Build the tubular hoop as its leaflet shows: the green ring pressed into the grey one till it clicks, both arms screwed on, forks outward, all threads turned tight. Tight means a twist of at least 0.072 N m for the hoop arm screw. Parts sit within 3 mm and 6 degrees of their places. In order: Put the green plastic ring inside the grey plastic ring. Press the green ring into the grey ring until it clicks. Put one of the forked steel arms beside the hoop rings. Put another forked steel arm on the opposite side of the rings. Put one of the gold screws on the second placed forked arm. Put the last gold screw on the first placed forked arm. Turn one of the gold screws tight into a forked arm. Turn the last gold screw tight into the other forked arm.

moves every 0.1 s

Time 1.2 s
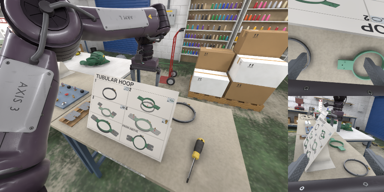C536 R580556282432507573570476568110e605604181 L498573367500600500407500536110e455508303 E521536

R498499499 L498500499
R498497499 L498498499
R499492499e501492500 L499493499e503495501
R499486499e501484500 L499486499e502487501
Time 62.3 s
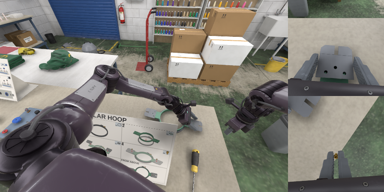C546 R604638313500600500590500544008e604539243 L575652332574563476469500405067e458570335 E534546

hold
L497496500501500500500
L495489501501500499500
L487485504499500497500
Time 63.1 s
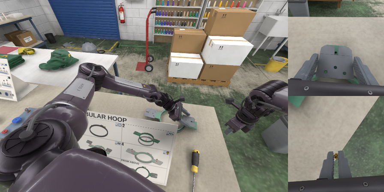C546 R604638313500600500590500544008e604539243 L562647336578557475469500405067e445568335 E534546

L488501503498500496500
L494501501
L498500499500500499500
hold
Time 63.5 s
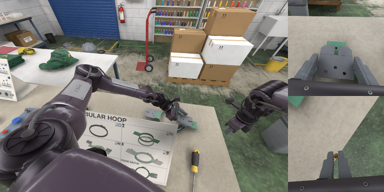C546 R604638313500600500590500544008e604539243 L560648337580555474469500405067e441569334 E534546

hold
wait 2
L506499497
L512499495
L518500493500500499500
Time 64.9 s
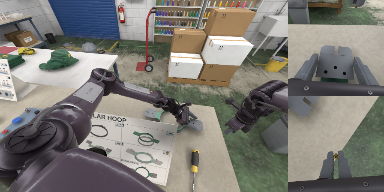C546 R603638313500600500590500544008e604539243 L575651332581553475470500405067e454574334 E534546

L500504499
L499502499
L499502499
hold
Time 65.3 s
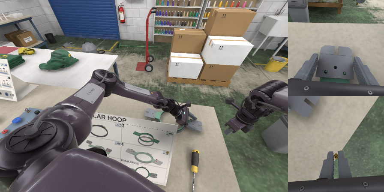C546 R603638313500600500590500544008e604539243 L575653332581553475470500405067e455575334 E534546

hold
L499500499500500500513
hold
L499499499
hold
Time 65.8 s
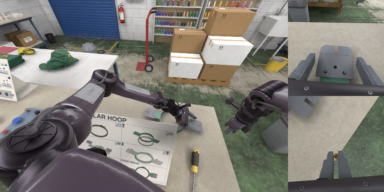C546 R603638313500600500590500544008e604539243 L575653332581553475470500405080e455575334 E534546

hold
hold
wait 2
R494500502500493500500 L499491499500498501460
R487501507500486500500 L498482501501495502460
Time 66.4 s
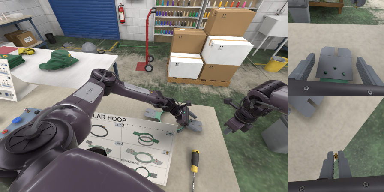C546 R602639314499600500586500550008e603539243 L575650332581554477472500404080e454574334 E534546

R480502511500484500500 L492475507501491504460
R474503515500484500500 L483472513501487506460
R468504519500484499500 L472473520501484507462
R464505521501484499500 L463476524501484507500
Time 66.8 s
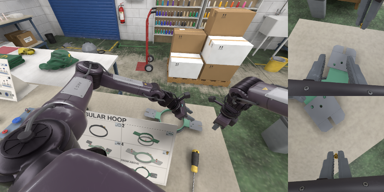C546 R590640322500600500571500570008e596539251 L565639340579562494493500400040e443566335 E534546

R463506522501484500500 L458480526501485507500
R464507521500484500500 L456484525500485508500
R470508518500484500500 L455488524499484508500e470486492
R476509514501484500500 L454490523499484507500e471486491
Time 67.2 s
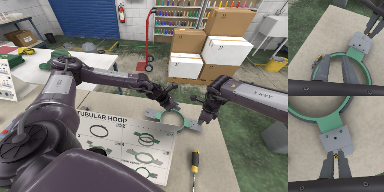C546 R575644331500600500552500586008e585543261 L546633351571570513517500402022e428559331 E534546

R484509509501484500500 L452492521499484507500
R492509504500485500500e489513508 L451493519498484507500
R497504501500492500500 L451493518497485507500
L450496517497485507500
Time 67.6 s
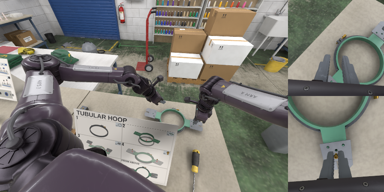C546 R572647333500600500536500593008e580546264 L524629360558577526541500409022e414555325 E534546

L449496516497484507500
L448496514496484507500
L447497513496484507500
L447499512496484506500
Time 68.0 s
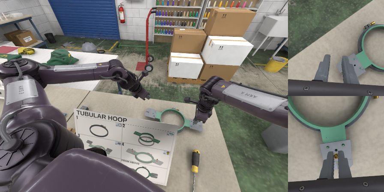C546 R572647333500600500537500593008e580546264 L500628367543584534562500421022e403555317 E534546

L447499510495485506500
L446499508495485506500
L447499507495484505500
R500499498500499500500 L447500506494484505500
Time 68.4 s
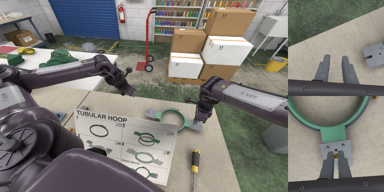C546 R572647333500600500537500593008e581546264 L476628371528589535579500439022e395556308 E534546

L446501504494484505500
L446501502494484504500
L447502501494484504500
L447502499494484504500e493504487
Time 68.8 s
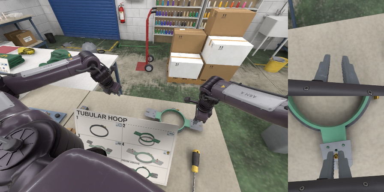C546 R572647333500600500536500593008e581546264 L452629373514594532592500460022e390556300 E534546

L447503497493484503500e494506487
L447504496493484502500
L447505495493485502500
R500500498 L448507493493485502500
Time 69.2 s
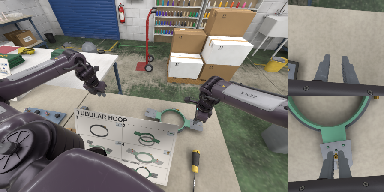C546 R572647333500600500536500593008e581546264 L428631371505597524599499483022e386558293 E534546

L449508492493484502500
L450509490493484501500e496491494
Re496501502 L451512488493485500500e498486495
L454515487493485500500e499490498
